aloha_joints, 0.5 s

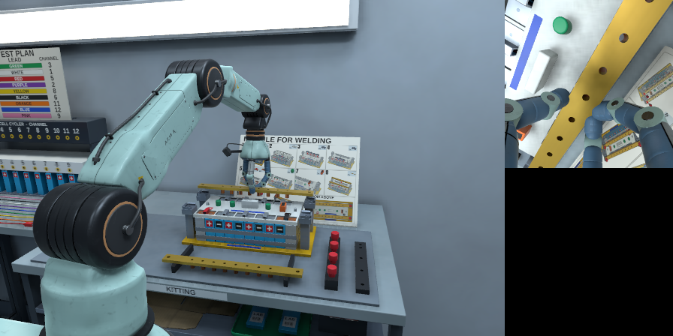R joints 8 47 56 0 78 -7, 592 -94 143, -16 0 -99, 99 -1 -16, 17, tips 0 -29 146, 6 8 143, -5 8 143. Torso joints 272. Base. Camera -453 -362 526, 93 24 -28, 25 -97 -3
[0.145, 0.819, 0.981, -0.006, 1.357, -0.130, 0.12, 0.000, -0.029, 0.146, 0.006, 0.008, 0.143, -0.005, 0.008, 0.143, 0.272, 0.000, 0.000, 0.000]

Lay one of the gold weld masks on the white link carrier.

[0.142, 0.801, 1.025, -0.016, 1.312, -0.124, 0.02, 0.000, -0.003, 0.134, -0.013, -0.008, 0.126, 0.015, -0.010, 0.125, 0.272, 0.000, 0.000, 0.000]
